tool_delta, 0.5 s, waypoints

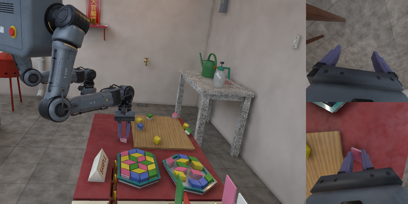R -87 547 1162, 5 98 -20, -97 0 -23, 27. L -374 577 1644, 0 100 0, -83 0 56, 94. Base. Camera 1340, 3 30 95, 99 -11 0

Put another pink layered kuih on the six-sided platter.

R514496472500500500497 B500500500
